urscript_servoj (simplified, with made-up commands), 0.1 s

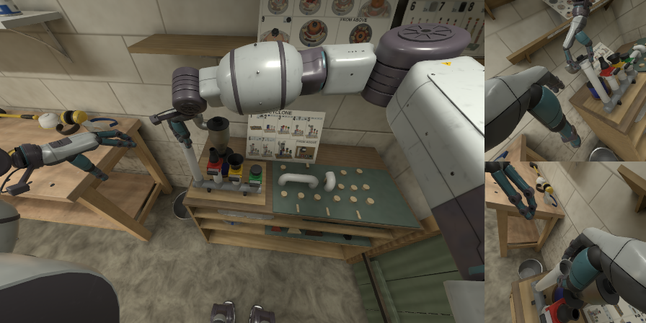R joints 106 10 -99 106 61 -58 62, 555 276 349, 1 1 -100, 70 71 1, 38, tips 21 29 153, 30 88 154, 6 87 153. L joints -13 41 46 126 87 -69 -29, 444 481 336, 36 -20 -91, -79 45 -41, 119, tips 21 14 152, 30 -130 154, 6 -130 154. Torso joints 557. Base. Camera 120 8 754, 65 7 -75, 11 -99 0
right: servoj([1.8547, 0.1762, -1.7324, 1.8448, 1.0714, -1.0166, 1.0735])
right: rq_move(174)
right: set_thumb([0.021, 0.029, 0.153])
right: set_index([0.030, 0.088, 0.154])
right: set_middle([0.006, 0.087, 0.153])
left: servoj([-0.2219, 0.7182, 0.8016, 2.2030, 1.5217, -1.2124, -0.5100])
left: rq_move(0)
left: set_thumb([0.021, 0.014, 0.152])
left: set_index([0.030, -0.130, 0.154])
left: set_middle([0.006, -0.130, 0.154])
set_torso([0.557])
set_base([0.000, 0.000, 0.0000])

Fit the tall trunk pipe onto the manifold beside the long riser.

right: servoj([1.8481, 0.1691, -1.7530, 1.8377, 1.0576, -1.0045, 1.0819])
right: rq_move(205)
right: set_thumb([0.025, 0.062, 0.143])
right: set_index([0.029, 0.065, 0.148])
right: set_middle([0.006, 0.078, 0.152])
left: servoj([-0.2177, 0.7211, 0.7993, 2.1972, 1.5234, -1.2112, -0.5113])
set_torso([0.556])
set_base([0.000, 0.000, 0.0001])
